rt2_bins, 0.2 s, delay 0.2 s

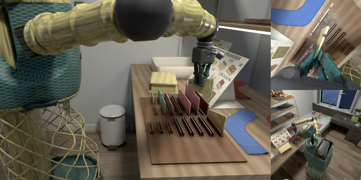R 725 -287 186, 1 -1 -100, -97 -23 0, 3. Base. Camera 299 -1028 460, 17 91 -37, 98 -18 1

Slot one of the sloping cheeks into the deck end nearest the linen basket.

0 128 166 128 128 127 149 254 128 128 128
